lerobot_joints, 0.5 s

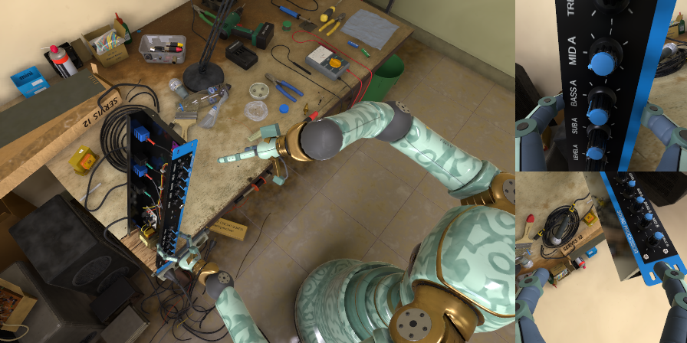R joints 109 2 -65 79 53 -79 1, 516 134 388, 73 39 -56, 1 81 58, 78, tips 0 -45 96, 0 44 97. L joints 44 53 -48 81 121 24 11, 592 316 125, 100 2 4, 3 -93 -35, 43, tips 0 29 96, 0 -25 97. Torso joints 238. Camera 303 356 892, 28 -38 -88, -77 -63 3
{"right_j1.pos": 109.0, "right_j2.pos": 1.6, "right_j3.pos": -64.6, "right_j4.pos": 79.5, "right_j5.pos": 53.0, "right_j6.pos": -78.7, "right_j7.pos": 1.3, "right_grip.pos": 93, "right_thumb_x.pos": 0.0, "right_thumb_y.pos": -44.7, "right_thumb_z.pos": 96.2, "right_index_x.pos": 0.0, "right_index_y.pos": 43.9, "right_index_z.pos": 97.1, "left_j1.pos": 44.4, "left_j2.pos": 52.7, "left_j3.pos": -48.3, "left_j4.pos": 81.4, "left_j5.pos": 121.1, "left_j6.pos": 23.9, "left_j7.pos": 10.7, "left_grip.pos": 52, "left_thumb_x.pos": 0.0, "left_thumb_y.pos": 29.2, "left_thumb_z.pos": 95.7, "left_index_x.pos": 0.0, "left_index_y.pos": -24.9, "left_index_z.pos": 96.5, "t1.pos": 237.6}

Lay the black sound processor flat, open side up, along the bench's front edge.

{"right_j1.pos": 112.4, "right_j2.pos": -5.1, "right_j3.pos": -64.9, "right_j4.pos": 66.5, "right_j5.pos": 53.1, "right_j6.pos": -74.1, "right_j7.pos": -7.0, "right_grip.pos": 93, "right_thumb_x.pos": 0.0, "right_thumb_y.pos": -44.6, "right_thumb_z.pos": 96.2, "right_index_x.pos": 0.0, "right_index_y.pos": 44.2, "right_index_z.pos": 97.1, "left_j1.pos": 44.5, "left_j2.pos": 52.5, "left_j3.pos": -48.8, "left_j4.pos": 81.7, "left_j5.pos": 121.3, "left_j6.pos": 25.1, "left_j7.pos": 9.0, "left_grip.pos": 33, "left_thumb_x.pos": 0.0, "left_thumb_y.pos": -5.3, "left_thumb_z.pos": 82.7, "left_index_x.pos": 0.0, "left_index_y.pos": 19.7, "left_index_z.pos": 65.7, "t1.pos": 237.5}
